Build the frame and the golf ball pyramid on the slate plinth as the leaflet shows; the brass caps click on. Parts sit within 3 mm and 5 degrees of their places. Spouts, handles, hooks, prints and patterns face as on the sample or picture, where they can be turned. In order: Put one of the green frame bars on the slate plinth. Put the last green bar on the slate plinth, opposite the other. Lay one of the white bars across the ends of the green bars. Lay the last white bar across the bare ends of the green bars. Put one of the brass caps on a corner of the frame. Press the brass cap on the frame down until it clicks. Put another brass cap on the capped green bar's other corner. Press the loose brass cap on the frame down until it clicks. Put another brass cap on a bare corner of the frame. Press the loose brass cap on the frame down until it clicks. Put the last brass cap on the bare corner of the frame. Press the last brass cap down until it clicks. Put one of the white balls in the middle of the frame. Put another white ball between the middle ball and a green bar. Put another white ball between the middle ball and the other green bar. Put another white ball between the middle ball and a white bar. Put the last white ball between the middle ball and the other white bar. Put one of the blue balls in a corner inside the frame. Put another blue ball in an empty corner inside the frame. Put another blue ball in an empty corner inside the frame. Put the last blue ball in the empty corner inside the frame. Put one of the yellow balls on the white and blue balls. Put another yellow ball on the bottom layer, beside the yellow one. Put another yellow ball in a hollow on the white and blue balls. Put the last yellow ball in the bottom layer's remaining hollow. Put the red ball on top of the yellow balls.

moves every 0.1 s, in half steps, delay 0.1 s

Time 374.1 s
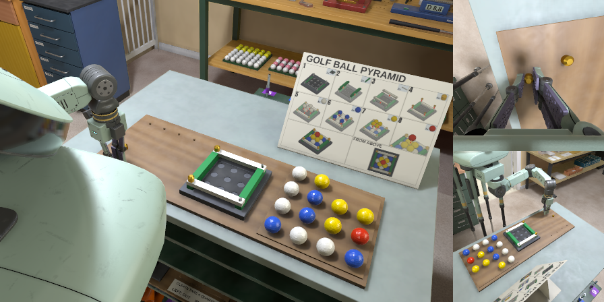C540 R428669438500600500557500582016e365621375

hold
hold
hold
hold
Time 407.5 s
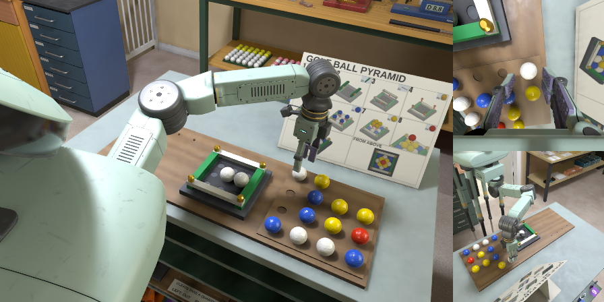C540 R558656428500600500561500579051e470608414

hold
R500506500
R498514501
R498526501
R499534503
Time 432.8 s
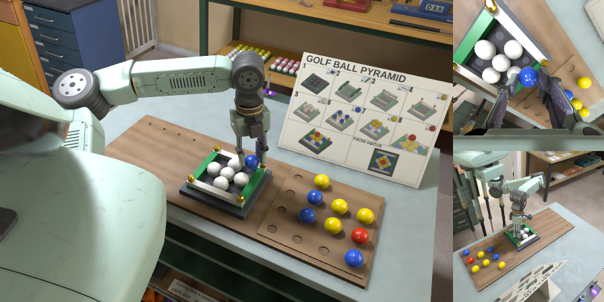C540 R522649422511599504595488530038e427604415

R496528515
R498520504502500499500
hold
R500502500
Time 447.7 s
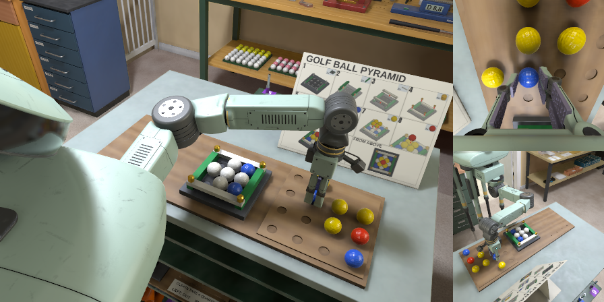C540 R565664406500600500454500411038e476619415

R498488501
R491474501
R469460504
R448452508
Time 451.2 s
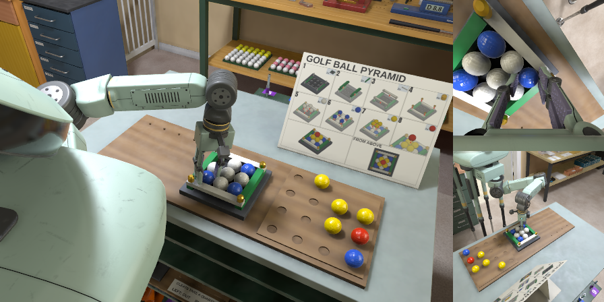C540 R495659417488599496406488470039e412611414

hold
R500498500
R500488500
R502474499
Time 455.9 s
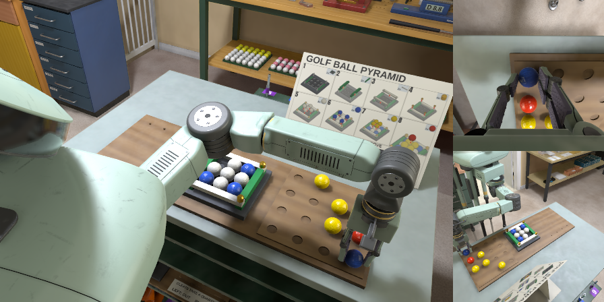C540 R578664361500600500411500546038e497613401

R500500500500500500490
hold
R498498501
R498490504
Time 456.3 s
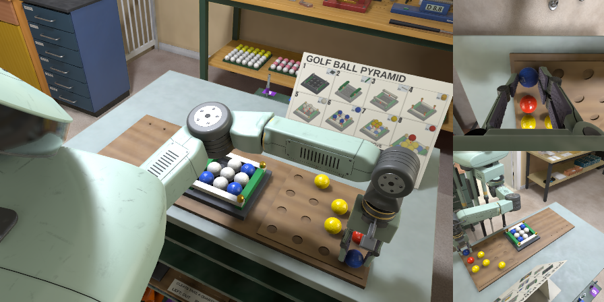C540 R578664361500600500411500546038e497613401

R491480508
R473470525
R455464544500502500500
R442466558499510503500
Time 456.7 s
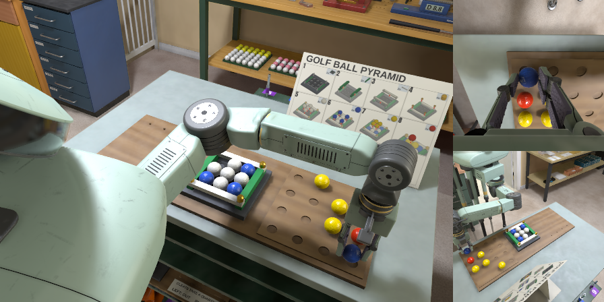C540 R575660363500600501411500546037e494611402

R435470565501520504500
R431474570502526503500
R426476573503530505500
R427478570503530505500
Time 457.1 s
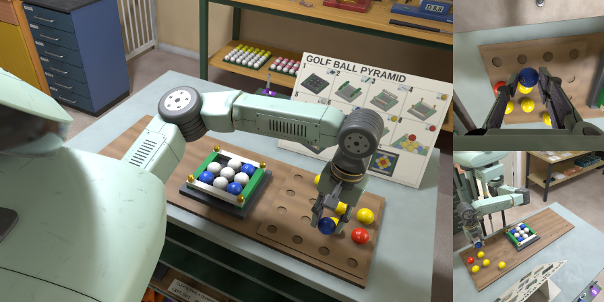C540 R561653377499600501418499557037e480609410

R426480573503528505500e425494524
R424482574503526505500
R426482573503524505500
R426484576503524505500
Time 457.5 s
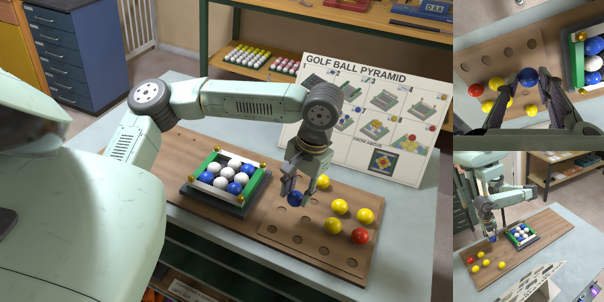C540 R545649393497600504432495573037e463609416

R426484576502524503500e416480503
R426486573504526502500e412476498
R426486573504528502500
R426494573505530504500
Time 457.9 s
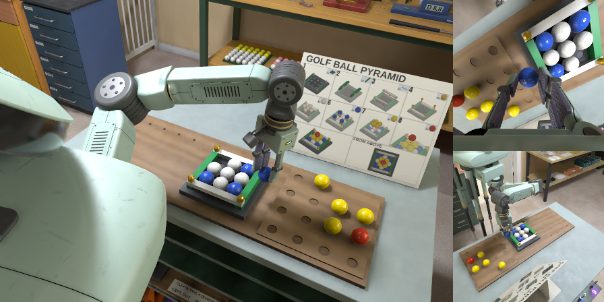C540 R529645409496600507447492584037e444606418

R427498575505530504500
R429504571504526502500e430514496
R433512566504518502500e430494484
R444528556504510502500e440496485
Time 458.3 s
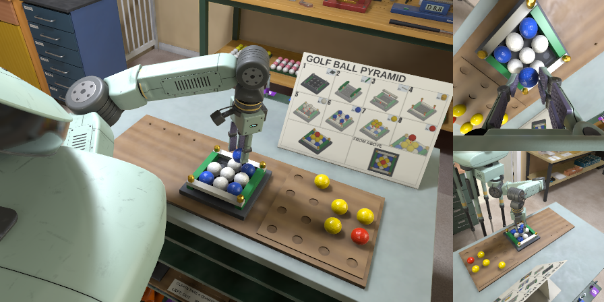C540 R513645425497599510466489593037e429610418

R455538544e454512492
R475538524
R489530509
R500516500
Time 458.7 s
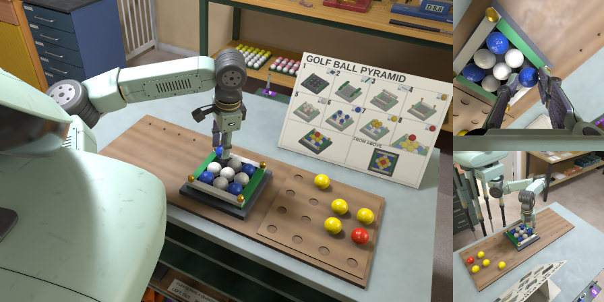C540 R504652434496599512470488595037e419612416

hold
hold
R500500500
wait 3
R500506500
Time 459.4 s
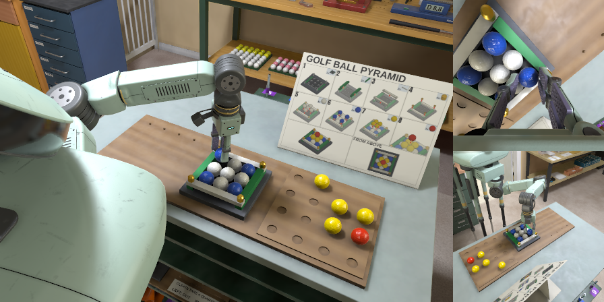C540 R503654434496599512470487595037e418613416

R500514500
R498520501
R498520501
R500516500
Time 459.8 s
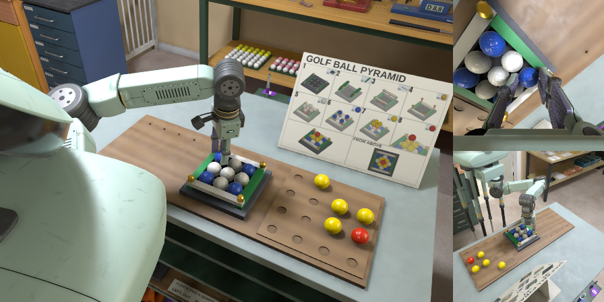C540 R503657434496599512470487595037e418614416

R500512500500500500510
R500506500500500500506
R500502500
hold
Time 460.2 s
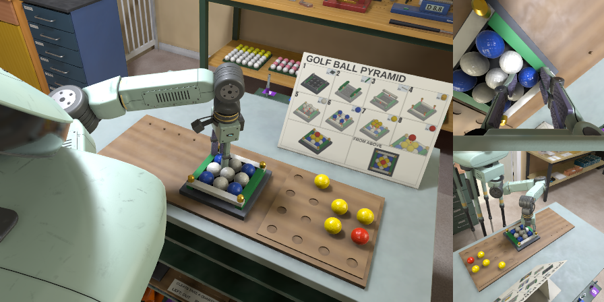C540 R503659434496599512470487595044e417615417

R500498500
R500488500
R502474499
R506460498
R517454496499500498507
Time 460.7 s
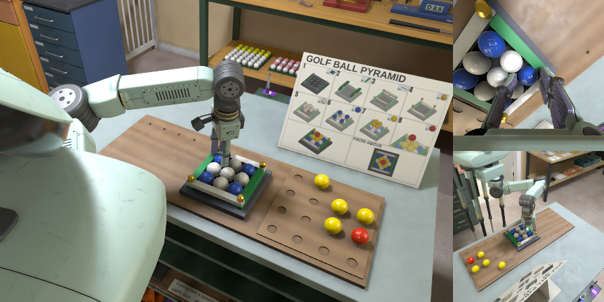C540 R503657434496599512470487595044e418614416

R545460492497500499500
R577472485
R600484481496500501500
R607492480494500499500
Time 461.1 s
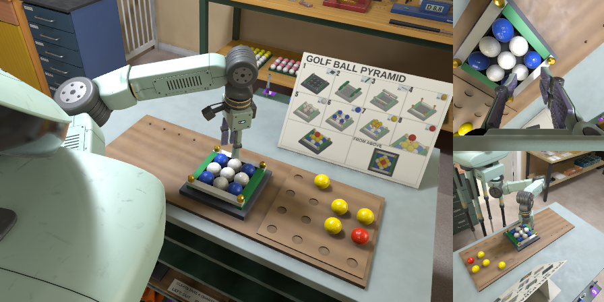C540 R513649433497599510470489595044e428609417

R608498479493500497500
R610502477495500496500
R607506480495500496500
R611508479495500496500
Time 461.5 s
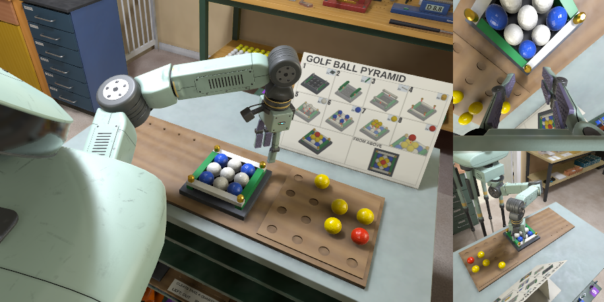C540 R536648428497600506470494595051e450608418

R609512480495500496500
R609516480495500496500
R599522482496500498500
R584528485
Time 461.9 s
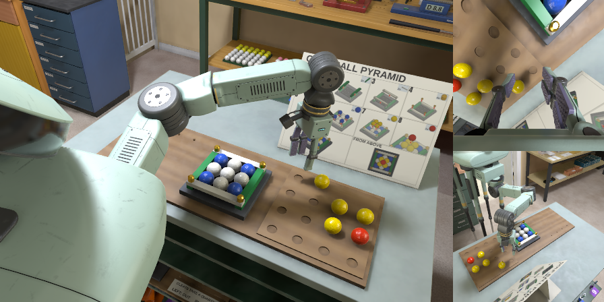C540 R559650424499600501470499595051e473611414

R554528491501500497500
R528524496501500497500
R510514501
R503506501
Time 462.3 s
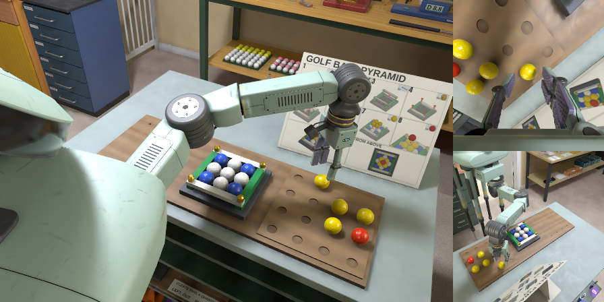C540 R572655421499600500470500595051e485614409

hold
hold
hold
hold
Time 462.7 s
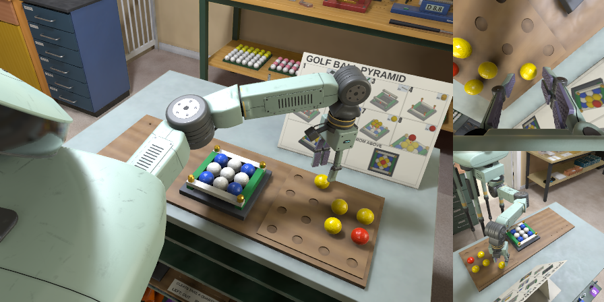C540 R572656421500600500470500595051e485614409

hold
R500508500
R500518500
R501532502
R501538502
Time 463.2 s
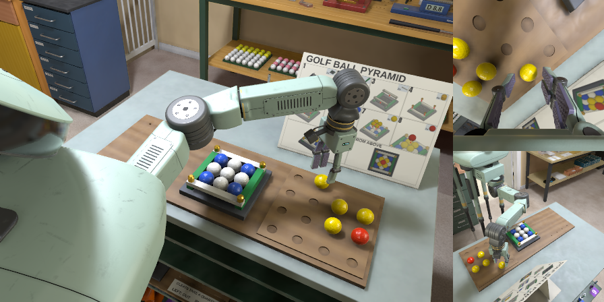C540 R572658421500600500470500595051e485615410

R498534501
R500522500
R500512500
hold
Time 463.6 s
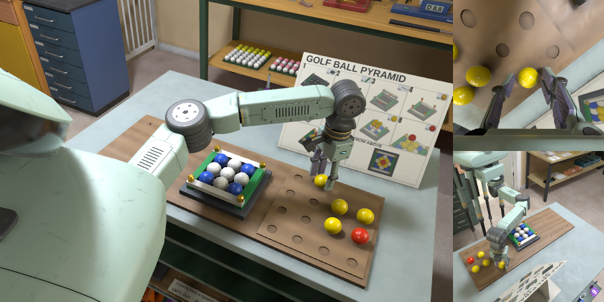C540 R573665421500600500470500595051e484618411

hold
R500498500500500500460
R500500500500500500460
R500500500500500500460
R500500500500500500460
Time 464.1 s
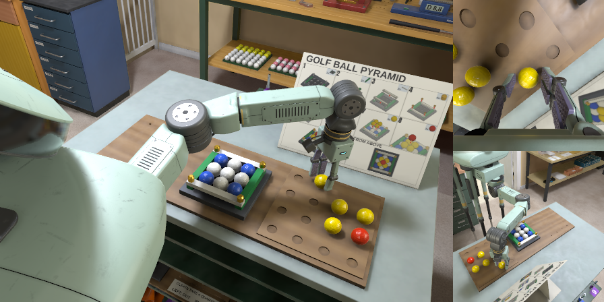C540 R573665421500600500470500595046e484619411

R500500500500500500460
hold
hold
hold
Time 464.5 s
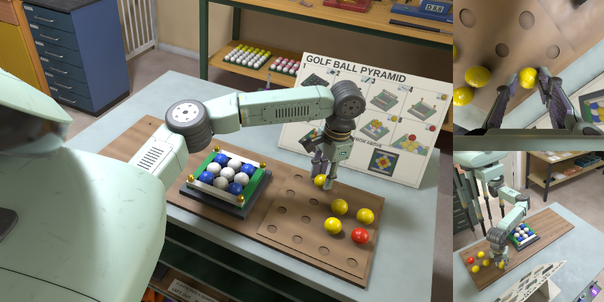C540 R573665421500600500470500595039e484619411

R500498500
R496488501
R488476501
R467464501
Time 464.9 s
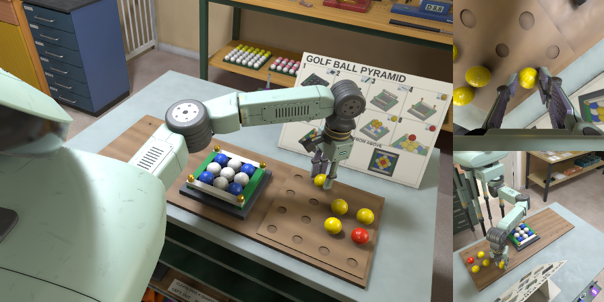C540 R572664421500600500470500595038e484618411

R443456502
R421454504
R404458504
R398464503
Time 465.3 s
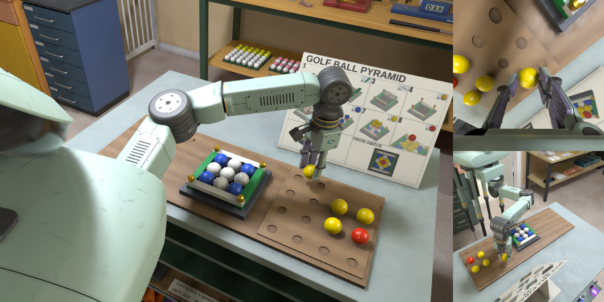C540 R561655422500600501470499595038e473614415

R397470504
R395472505
R394474503
R397480504
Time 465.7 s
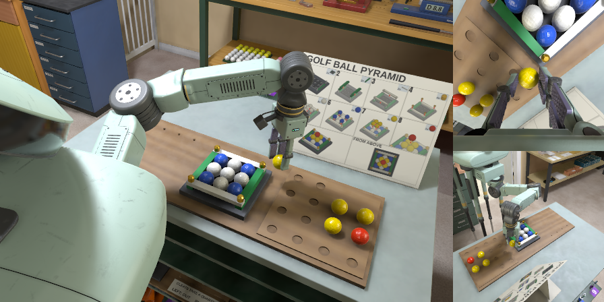C540 R539648423501600501470499595038e451610419

R400486504
R420502503
R441518501
R469530501
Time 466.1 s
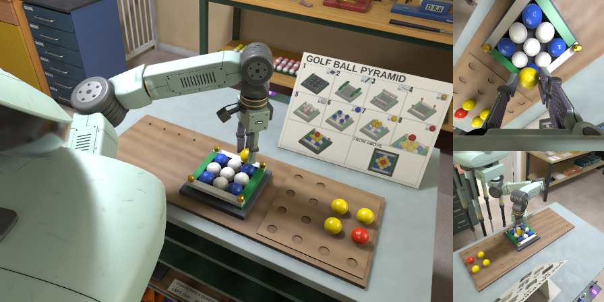C540 R519646423501600501470500595038e432611418

R491534501
R500530500
R500520500
hold
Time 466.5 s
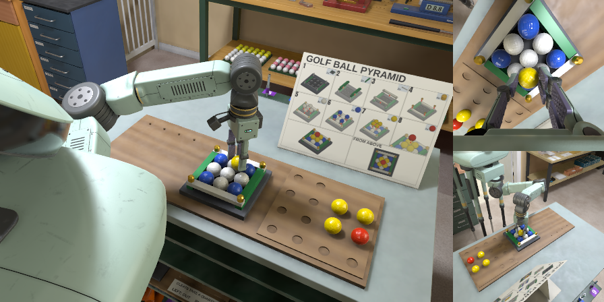C540 R515652423500600500470500595038e428614419

hold
hold
R500500500
R500500500500500500510
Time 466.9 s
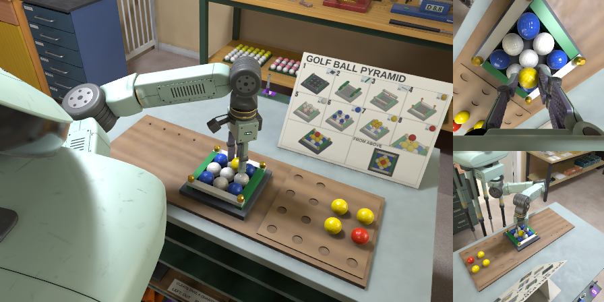C540 R515654423500600500470500595038e427615419

hold
hold
hold
hold
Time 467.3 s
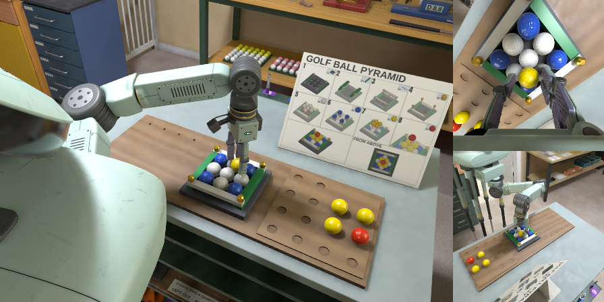C540 R515654423500600500470500595048e427615419

hold
R500494500
R500484500
R505468497
R515454490
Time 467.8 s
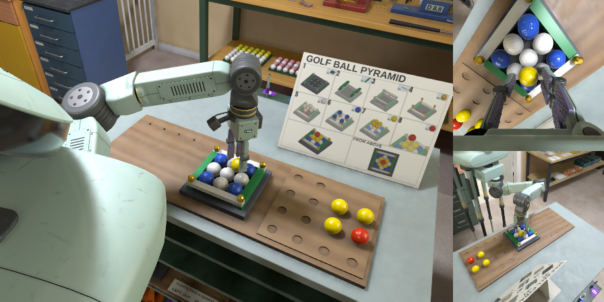C540 R515651423500600500470500595048e427614419

R535454477500498500503
R561468457500494500500
R578484444500490500500e573468495
R587498440500486500500
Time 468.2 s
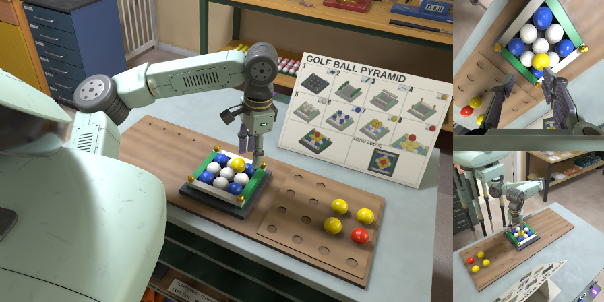C540 R524643416500600500467500594051e436609418

R586506438500486500500
R586512438500486500500
R587514440499488498500
R589518439501488497500
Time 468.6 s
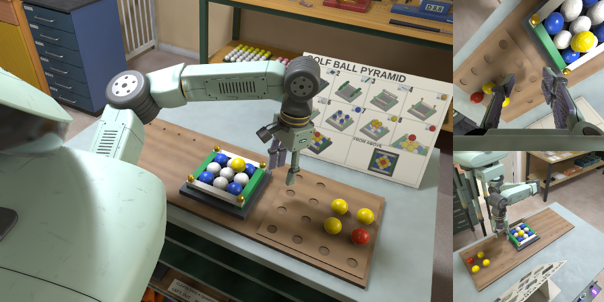C540 R543644403499600500457500590051e454604416

R586520441502486499500
R584522439500484500500
R578528444499486498500
R569534452
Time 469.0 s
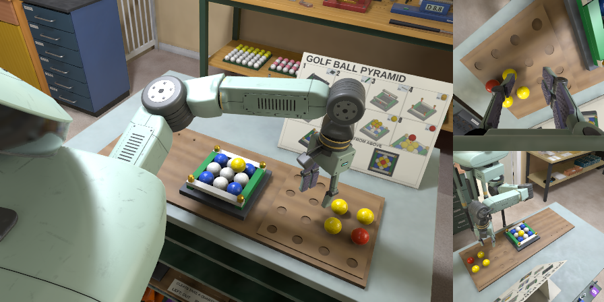C540 R562649390499600500448499585051e473604411

R550532467
R528526481
R512518492
R503510498
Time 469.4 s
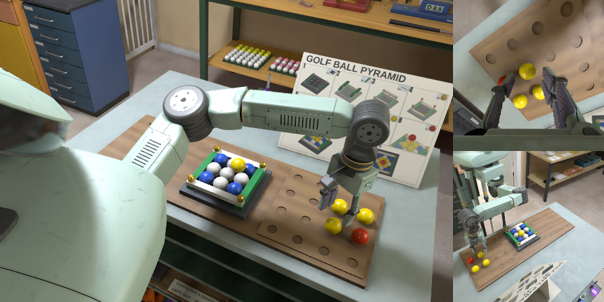C540 R571655384499600500446500584051e485607407

hold
R500500500
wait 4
R500508500
R500518500
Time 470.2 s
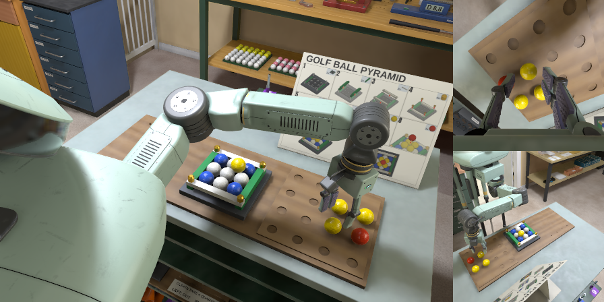C540 R571656383500600500446500584051e485608407

R500532500500498500500
R501538502
R500534500
R500522500
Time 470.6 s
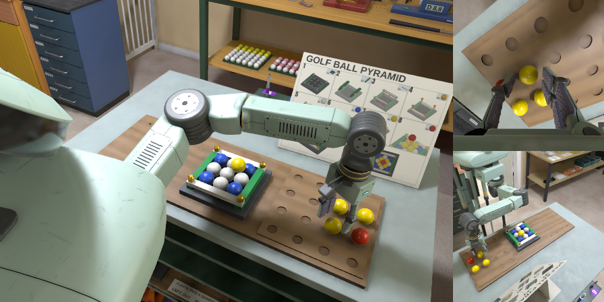C540 R571662383500600500446500584051e485610408

R500510500
hold
hold
R500500500500500500460
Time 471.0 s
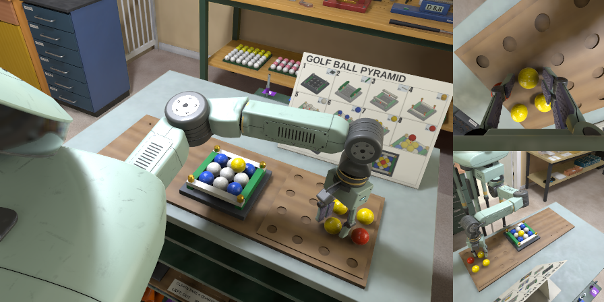C540 R571665383500600500446500584051e485612409

R500500500500500500460
R500500500500500500460
R500500500500500500460
R500500500500500500490
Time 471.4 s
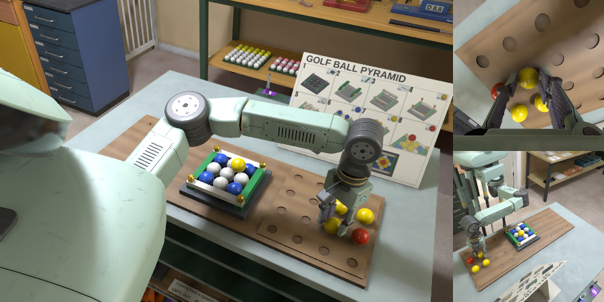C540 R571665383500600500446500584039e485612409

R500500500500500500490
R500500500500500500490
hold
R498494501
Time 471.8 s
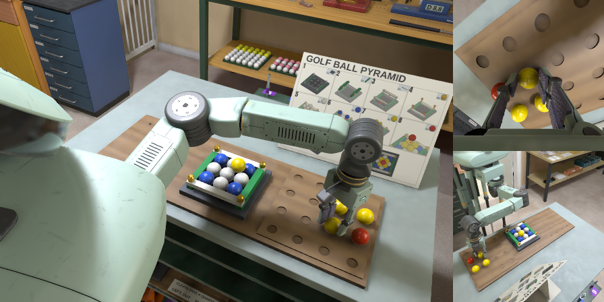C540 R571665384500600500446500584038e485612409

R494482502
R479470509
R457460522
R434458534500492500500e433470518
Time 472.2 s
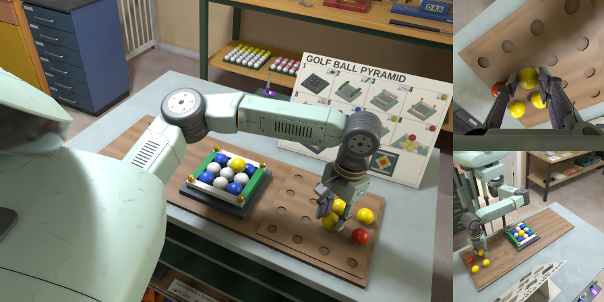C540 R568660385500600500446500584038e483610409

R420460541500482500500
R410464545498476501500
R407468548499476503500
R407472548499476503500
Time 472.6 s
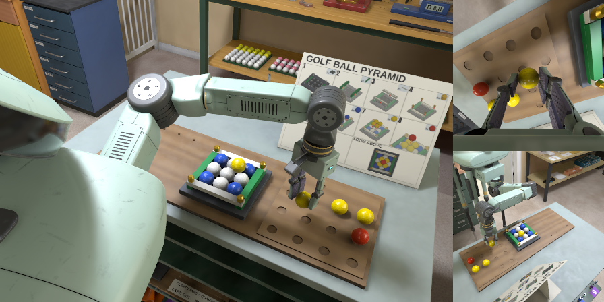C540 R550652394501600500435501576038e465604414

R406474546499478503500
R402476548498478501500
R402478551500476500500
R407484548500476500500
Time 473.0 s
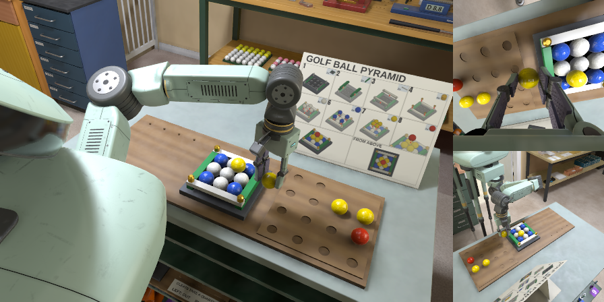C540 R530647404501600500423501564038e444602416

R415490542499480503500e416496489
R428502536499486503500
R447514528
R466526518501498502500
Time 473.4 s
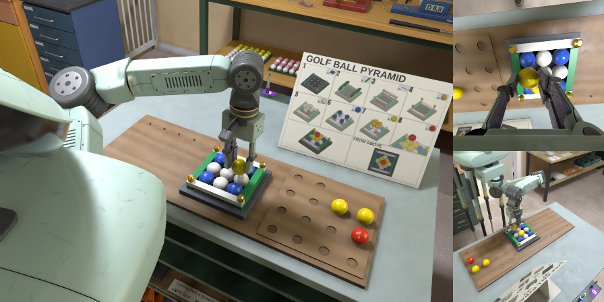C540 R513646412500600500416501554038e426602414

R484534508
R497534502
R500526500
R502516499
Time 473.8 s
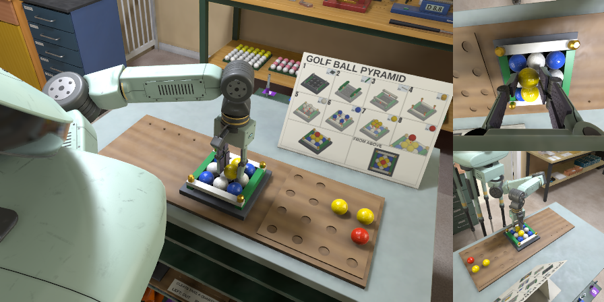C540 R510652414500600500416500554038e421606414

hold
R500500500
hold
hold
R500500500500500500510
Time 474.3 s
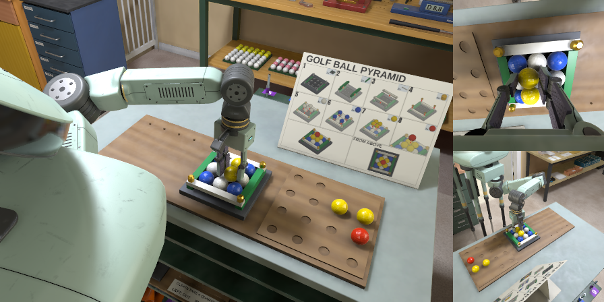C540 R510654414500600500416500554038e421606415

hold
hold
hold
R500494500
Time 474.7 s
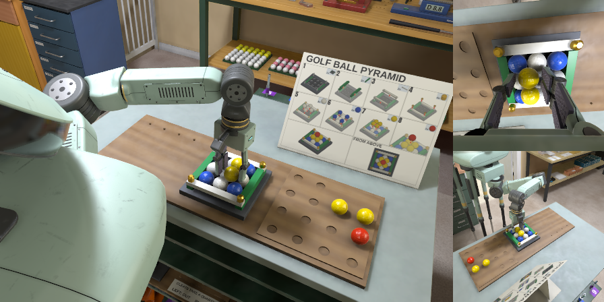C540 R510654414500600500416500554048e421607415

R500482500
R506466498
R519454497
R544456490500502500503
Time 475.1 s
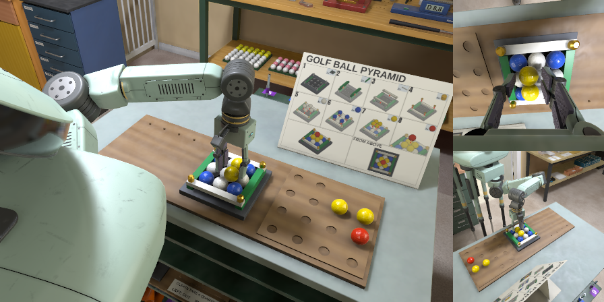C540 R510650414500600500416500554048e421605414

R573468483500510500500
R592486480500516500500
R603498477500520500500
R606506475500520500500e605496500
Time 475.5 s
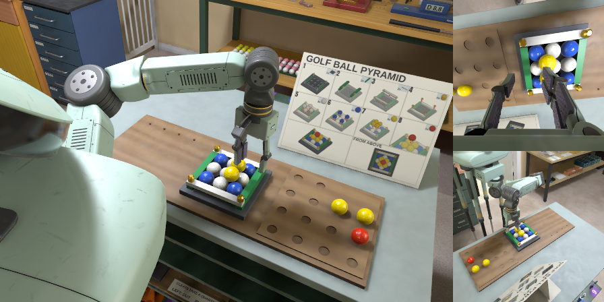C540 R524643411500600500419500559051e436601415

R606512475500518500500
R604516476501518497500
R607518477501520497500
R604520476501522497500
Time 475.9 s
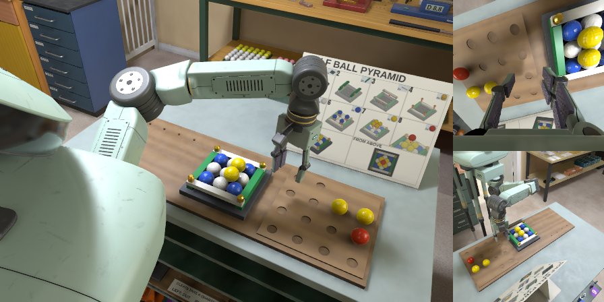C540 R547645406499600500428500570051e459602414

R608524474502524499500
R600530477502520499500
R586534481501512497500
R563534487
